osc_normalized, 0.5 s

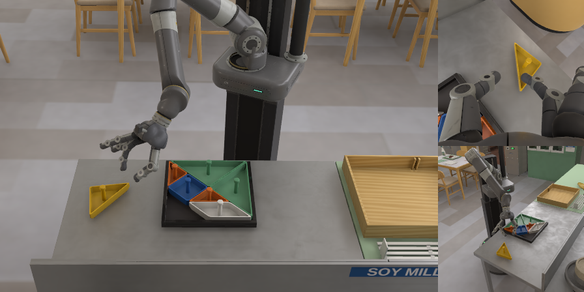R 628 -165 126, 63 -27 -73, -31 -95 7, 42, tips 0 -34 176, 30 125 157, 0 32 179, -30 125 157. Base. Camera 1762 596 1301, -73 -29 -62, -40 92 3

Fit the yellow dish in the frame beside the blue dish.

[0.249, -0.399, -0.117, 0.007, 0.003, -0.618, 0.45, 0.000, 0.000, 0.000, 0.000, 0.000, 0.000, 0.000, 0.000, 0.000, 0.000, 0.000, 0.000, 0.000, 0.000, 0.000]
